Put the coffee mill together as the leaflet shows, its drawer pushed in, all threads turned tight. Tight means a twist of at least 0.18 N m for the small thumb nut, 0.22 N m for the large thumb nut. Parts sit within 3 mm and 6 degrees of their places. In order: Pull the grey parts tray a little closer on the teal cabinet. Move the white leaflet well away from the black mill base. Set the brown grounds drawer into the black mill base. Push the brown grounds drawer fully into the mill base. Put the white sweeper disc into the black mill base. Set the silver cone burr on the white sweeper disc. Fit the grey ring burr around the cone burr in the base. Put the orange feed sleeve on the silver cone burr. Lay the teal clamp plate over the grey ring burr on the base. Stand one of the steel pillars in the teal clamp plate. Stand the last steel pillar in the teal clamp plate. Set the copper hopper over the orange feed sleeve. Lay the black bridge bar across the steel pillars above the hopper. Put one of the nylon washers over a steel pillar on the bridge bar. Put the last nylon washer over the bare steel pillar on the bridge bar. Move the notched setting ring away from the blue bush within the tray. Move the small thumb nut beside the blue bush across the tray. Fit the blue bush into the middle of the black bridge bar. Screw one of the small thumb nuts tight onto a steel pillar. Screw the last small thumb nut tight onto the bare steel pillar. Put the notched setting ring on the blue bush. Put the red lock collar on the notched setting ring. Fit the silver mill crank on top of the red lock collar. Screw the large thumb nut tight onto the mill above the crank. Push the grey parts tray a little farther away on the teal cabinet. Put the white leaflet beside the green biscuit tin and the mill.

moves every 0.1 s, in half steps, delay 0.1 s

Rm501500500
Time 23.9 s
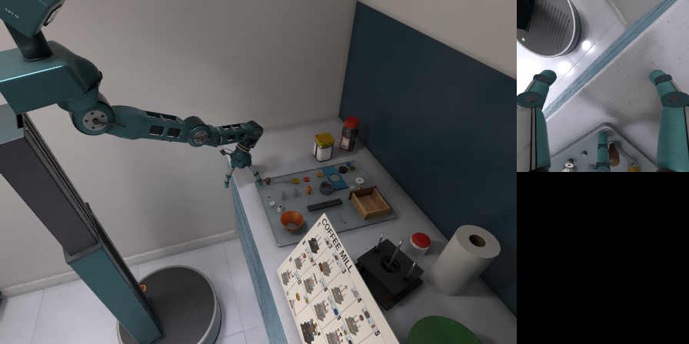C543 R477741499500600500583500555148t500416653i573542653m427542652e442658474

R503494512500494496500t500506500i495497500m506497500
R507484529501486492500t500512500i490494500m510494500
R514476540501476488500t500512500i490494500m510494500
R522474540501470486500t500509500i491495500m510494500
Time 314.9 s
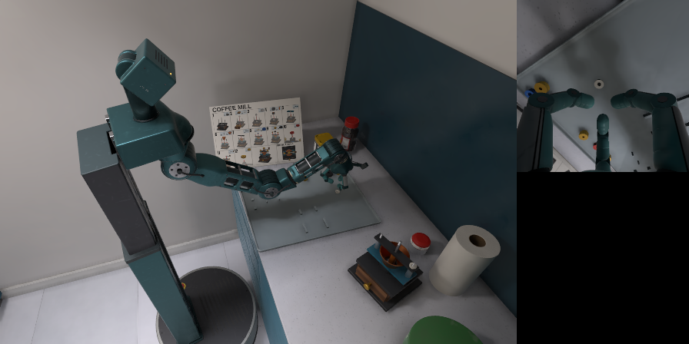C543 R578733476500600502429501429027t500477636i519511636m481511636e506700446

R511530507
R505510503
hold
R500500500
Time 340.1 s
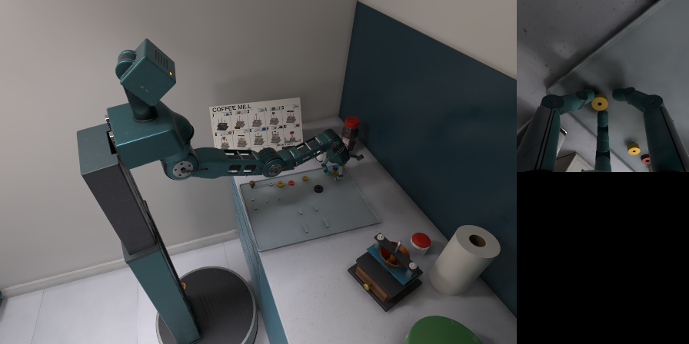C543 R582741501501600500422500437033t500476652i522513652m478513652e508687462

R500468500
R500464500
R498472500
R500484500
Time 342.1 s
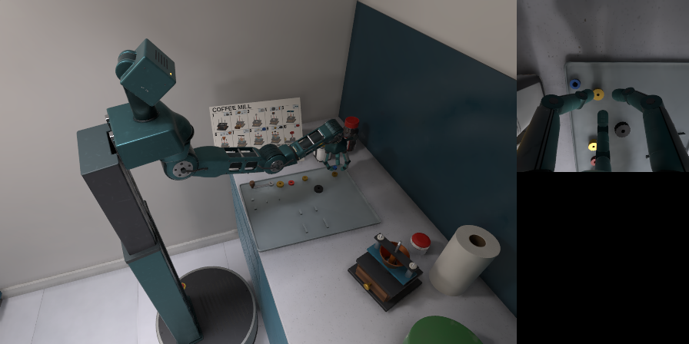C543 R583729502518598490477495403033t500475652i522512652m478513652e509683463

R500494502491466494500
R501490502491464494500
R500492502493464494500
R500492502494464492500
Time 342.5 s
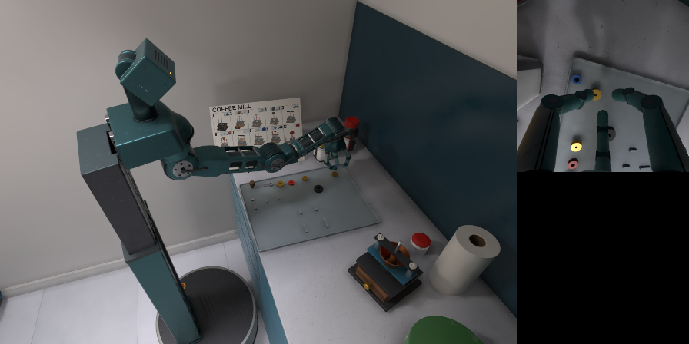C543 R583727502526596490504489401033t500475652i522512652m478513652e510682463

R501490502492464492500
R501490502491464494500
R501492504491464494500
R500492502491466494500
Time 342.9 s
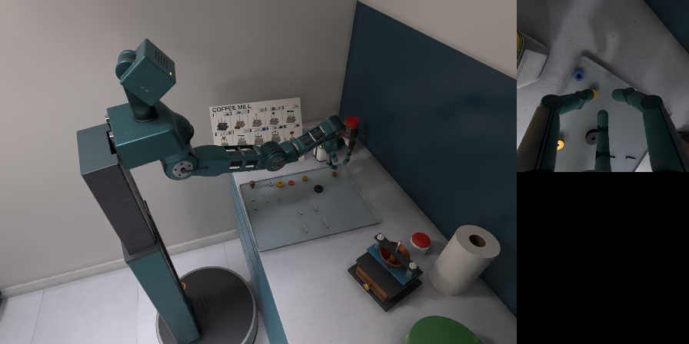C543 R584725503534594493530482406033t500475652i522512652m478513652e510680463

R499492504491466494500
R501490504492464492500
R499490504492464492500
R499490504492464492500
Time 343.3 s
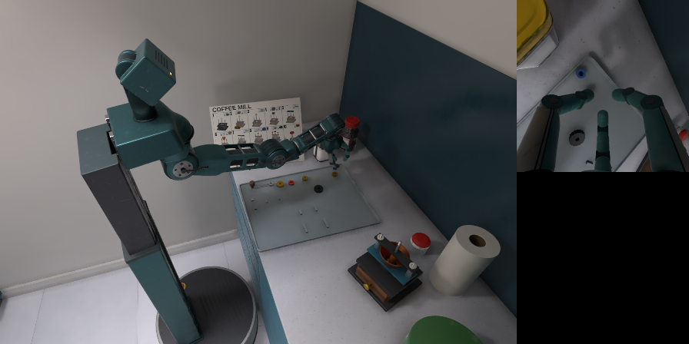C543 R584723504541591497553474419033t500475652i522512652m478513652e511678464

R501492506491464494500
R501492506491464494500
R499492506491464494500
R499492506492464492500
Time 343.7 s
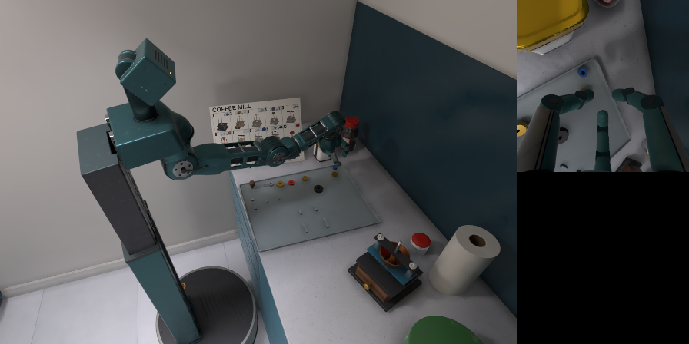C543 R584722505546589503571466439033t500475652i522512652m478513652e511676464

R499490506492464492500
R499492506491466494500
R498492508491466494500
R500490508490464491500
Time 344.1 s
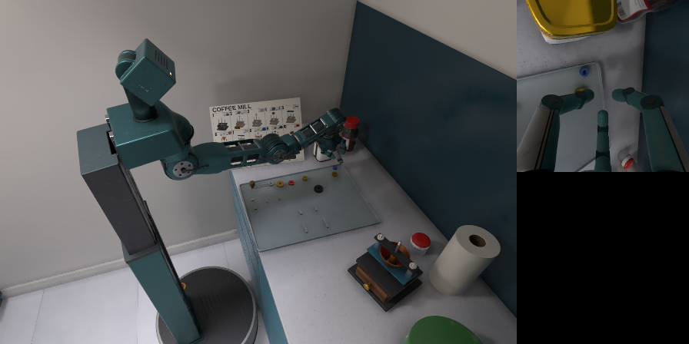C543 R584720507549587511582458462033t500475652i522512652m478513652e512673465

R498490508490464491500
R498490508492464492500
R499490506491464494500
R499490506491464494500
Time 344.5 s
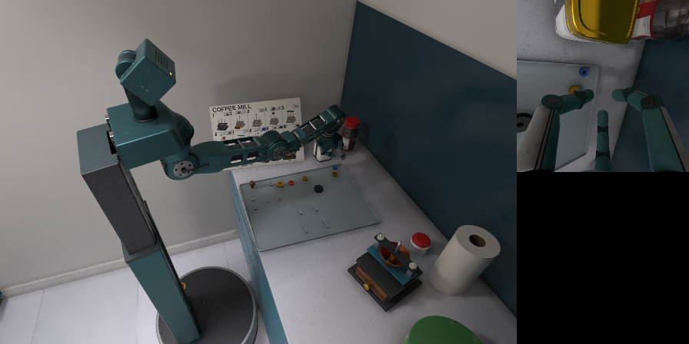C543 R584718509550584519586451489033t500475652i522512652m478513652e512671467

R498490508492464492500
R498492508492466492500
R498490508492466492500
R496490507491464494500
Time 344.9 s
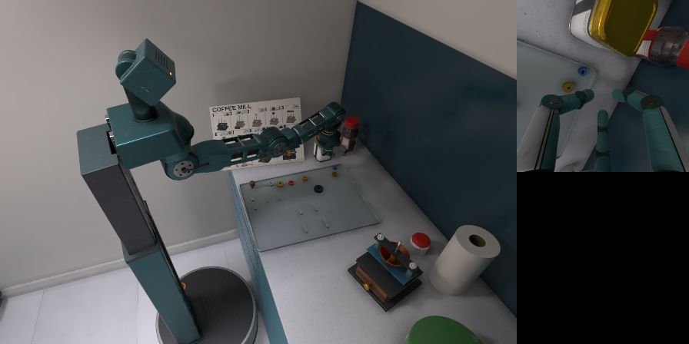C543 R583715511549583527583446515033t500475652i522512652m478513652e512668468

R496490507489464493500
R499490506492466492500
R499494504495480495500
hold
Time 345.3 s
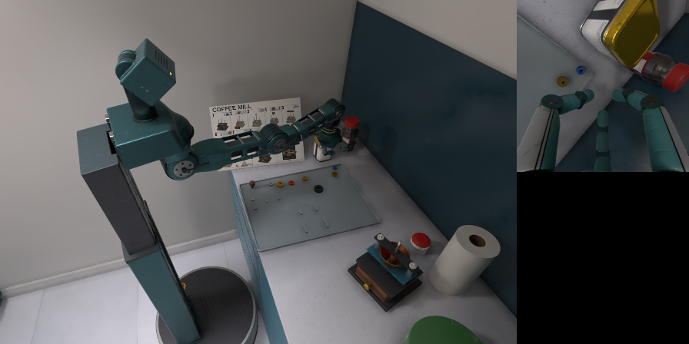C543 R583713512545582534573444539033t500475652i522512652m478513652e512665469

hold
R500500500500500500500
hold
R500498502500498500500
R497494503497486497500
R497492505493472494500
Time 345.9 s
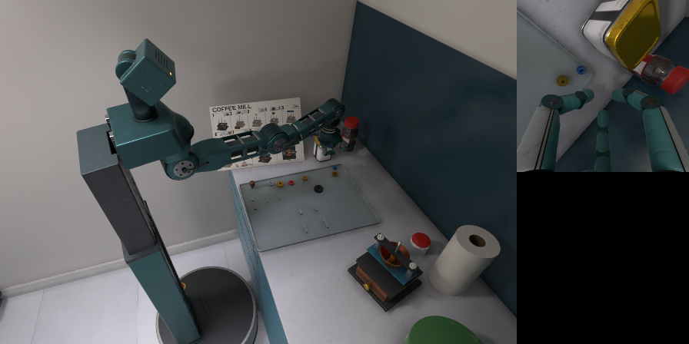C543 R583713513545583534572444540033t500475652i522512652m478513652e512665469

R496490507492464492500
R494488509492462492500
R494490509489464493500
R494488507489466493500
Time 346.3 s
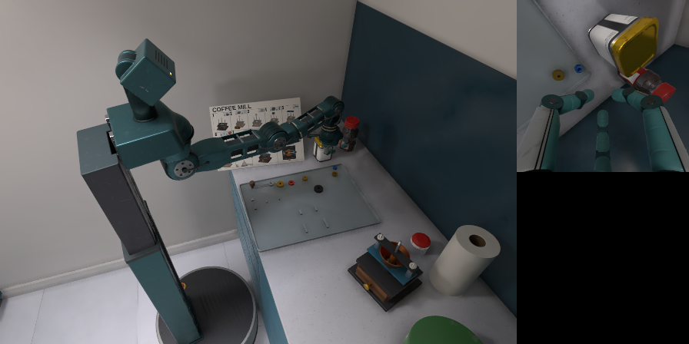C543 R581711514540582540557443560033t500475652i522512652m478513652e511664470

R492486506491464494500
R492490506491464494500
R494488509492464492500
R494488509492464492500
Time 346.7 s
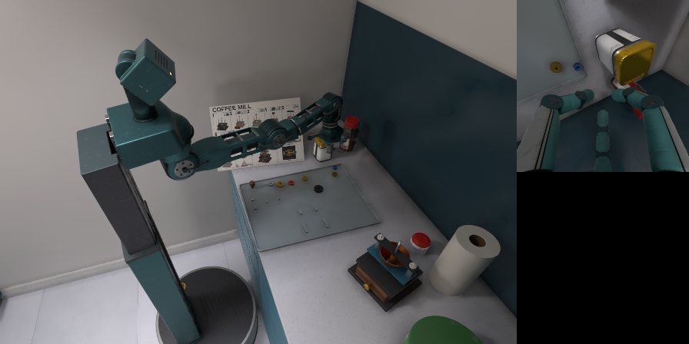C543 R580709516532584544536446576033t500475652i522512652m478513652e511661472

R492490508489464493500
R492488508489464493500
R492488508492464492500
R492486508492466492500
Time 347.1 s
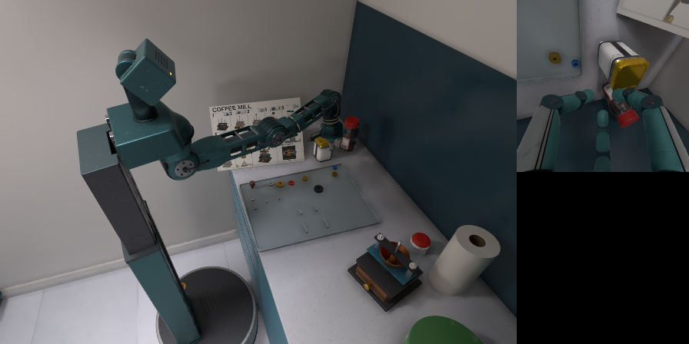C543 R578706518524585546510451587033t500475652i522512652m478513652e510660473

R492488508491466494500
R492488508491464494500
R492488508489464493500
R492488508490464491500
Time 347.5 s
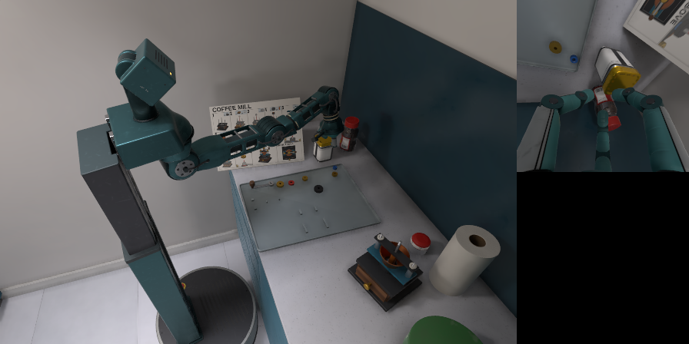C543 R576704519516587546483457589033t500475652i522512652m478513652e509661475

R491486510492464492500
R490488508491464494500
R492486508491464494500
R489488510491466494500
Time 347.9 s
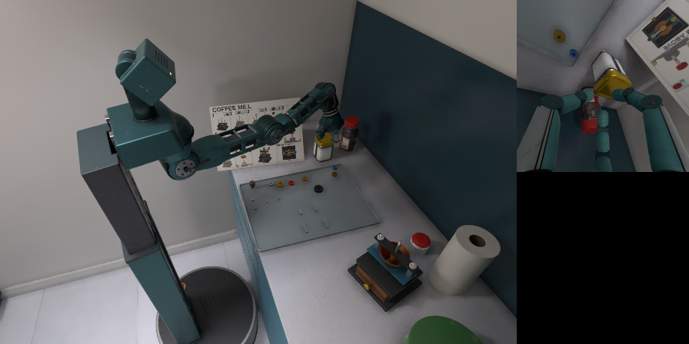C543 R574701521509590543457465583033t500475652i522512652m478513652e508660476

R489488510491466494500
R489488510491464494500
R492486508492464492500
R492488508492464492500
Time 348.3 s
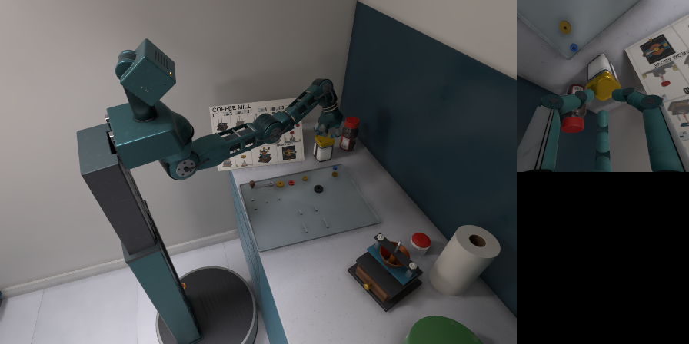C543 R571698523502593538435473570033t500475652i522512652m478513652e507660478

R489488510491464494500
R489486510491464494500
R489486510490464491500
R490488508489464493500
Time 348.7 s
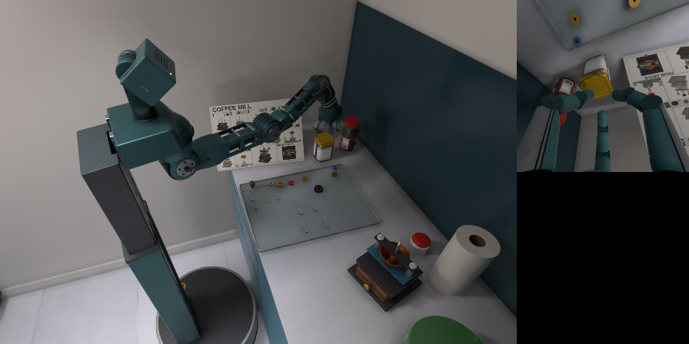C543 R569695525497595531416481551033t500475652i522512652m478513652e506660480

R489488510491464494500
R489488510491464494500
R489490510491464494500
R489488510491466494500
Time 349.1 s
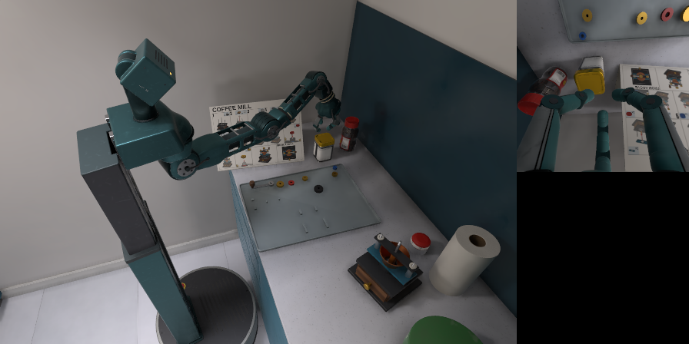C543 R567693527495597523404488527033t500475652i522512652m478513652e504660481

R489488510492466492500
R490488508492464492500
R490488508491464494500
R489488510491464494500
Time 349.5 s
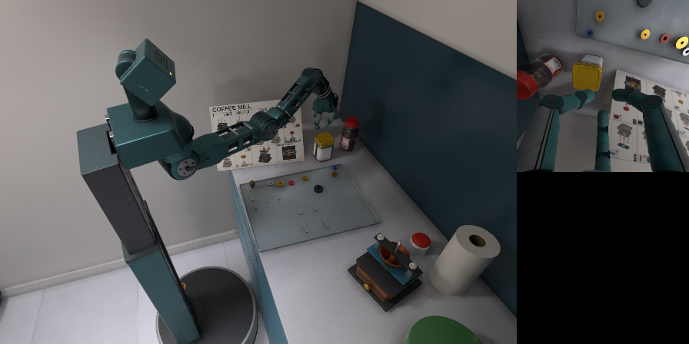C543 R564690528495599514400495501033t500475652i522512652m478513652e503661483

R489486510491464494500
R488488509491464494500
R488488507491464494500
R490490508491466494500
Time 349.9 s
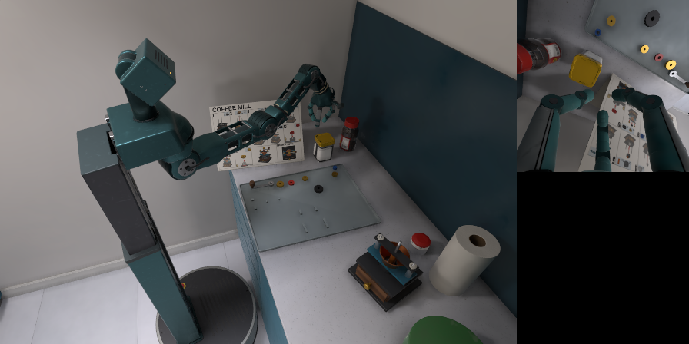C543 R562688530497600506403499474033t500475652i522512652m478513652e502660484

R492492506493470496500
R492492506495478497500
R497496503499488498500
R500500500500496500500
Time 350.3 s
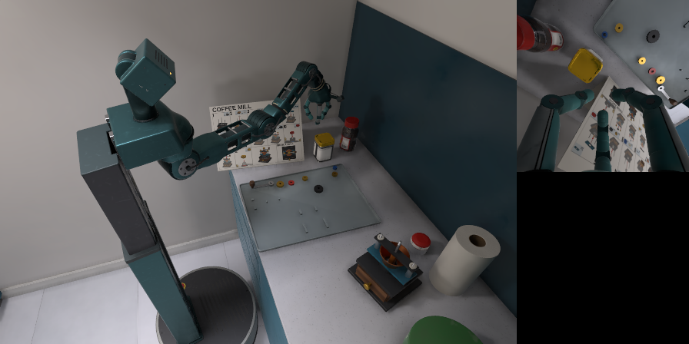C543 R560686532500600500411500454033t500475652i522512652m478513652e501660485

R500500498
hold
hold
hold
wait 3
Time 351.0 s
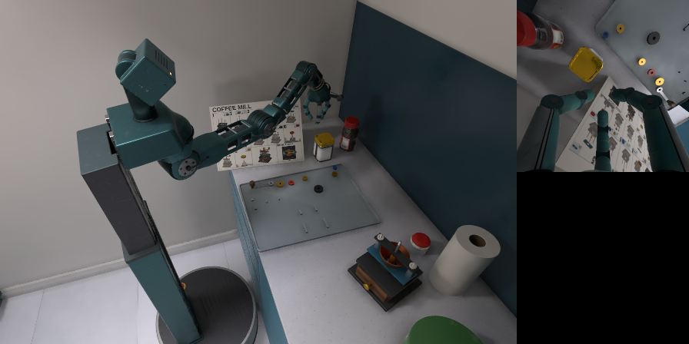C543 R560686532500600500412500452033t500475652i522512652m478513652e501660485

B500500499
B500500495
R498498500 B499500488
B499500481
R500500498 B498500475
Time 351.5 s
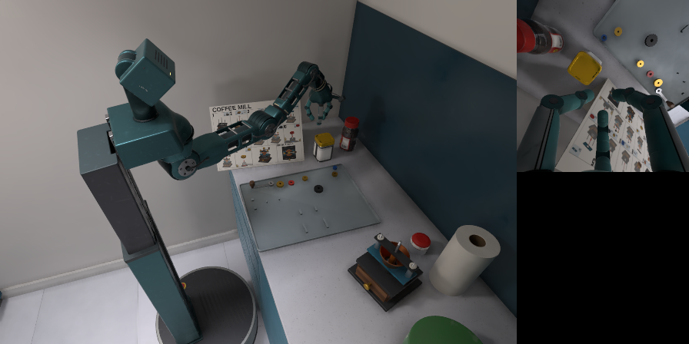C543 R562686529500600500411500454033t500475652i522512652m478513652e502660484

R503500496 B498500469
B498500464
B497500459
B496500453
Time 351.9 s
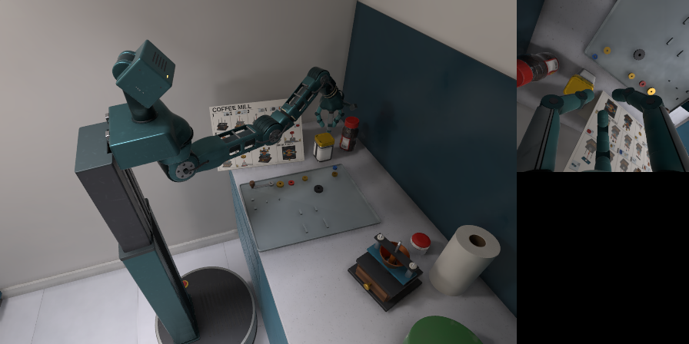C543 R572686513500600500407500463033t500475652i522512652m478513652e507660476

B496500448
R500498498 B497500444
B496500439
R502500498 B496500434
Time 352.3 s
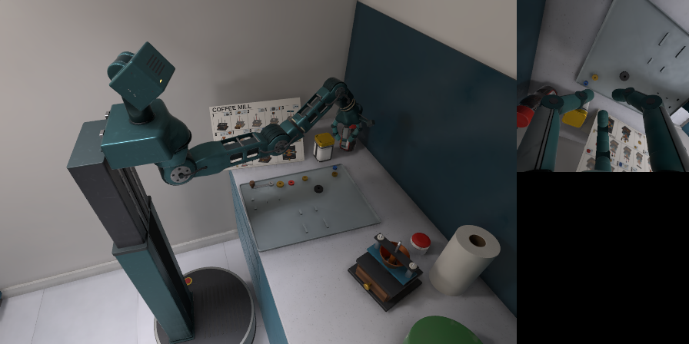C543 R583685487500600500402500478033t500475652i522512652m478513652e513660461

B495500430
R498500498 B495500427
R498500498 B495500425
B495500422
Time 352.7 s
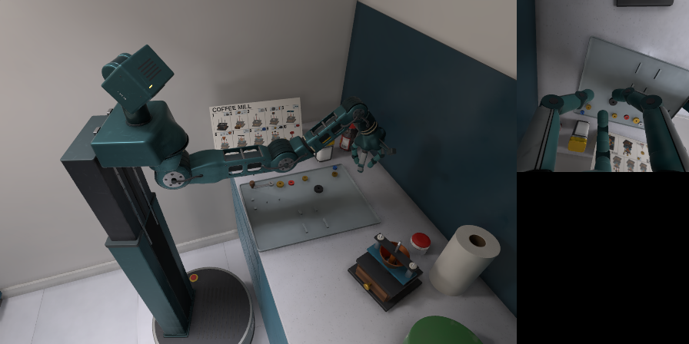C543 R592686449500600500400500500033t500475652i522512652m478513652e517660440

B494500419
B494500417
B495500416
B495501415
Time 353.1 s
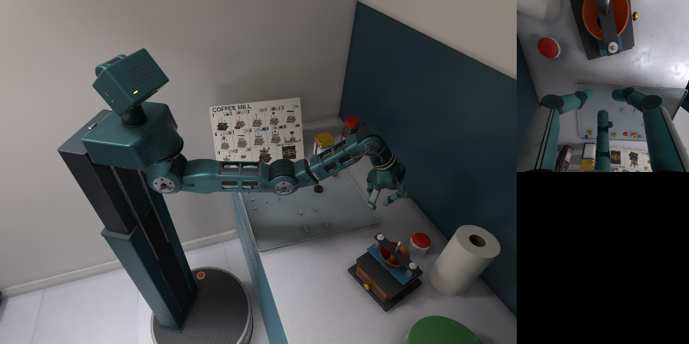C543 R591686405500600500403500524033t500475652i522512652m478513652e517660415

B494501414
B494501415
B494500415
B494500416
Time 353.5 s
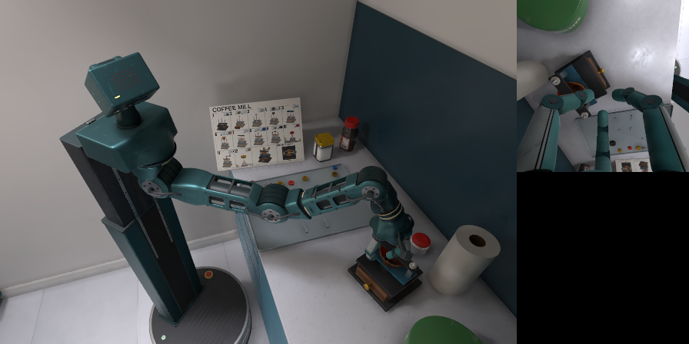C543 R579686360500600500412500548033t500475652i522512652m478513652e510660389

B494500417
B494500419
B495500422
B495500424
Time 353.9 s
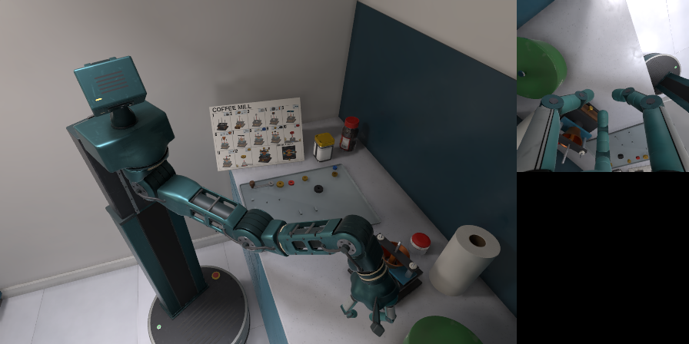C543 R557686322500600500427500568033t500475652i522512652m478513652e497660366

B495500427
B495500431
B496500435
B496500439
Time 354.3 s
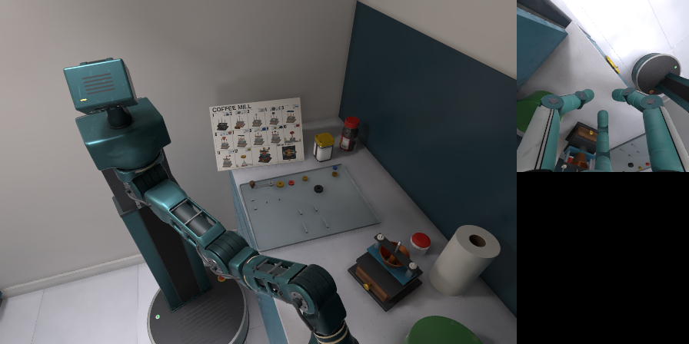C543 R531686294500600500444500583033t500475652i522512652m478513652e481660350

R502500501 B496500444
B496500449
B497500454
B497500459
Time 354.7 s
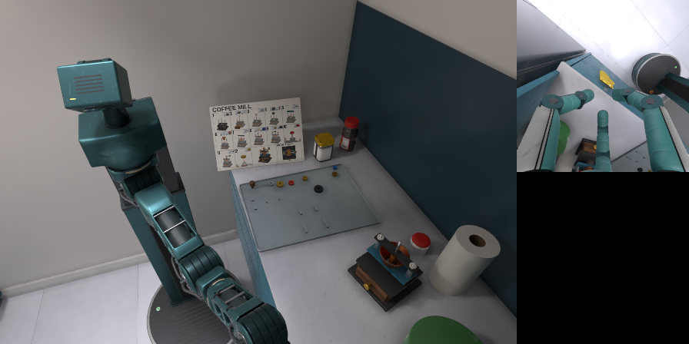C543 R507686276500600500458500591033t500475652i522512652m478513652e467660339

R502500500 B497500465
B498500471
R502500502 B499500477
B499500483
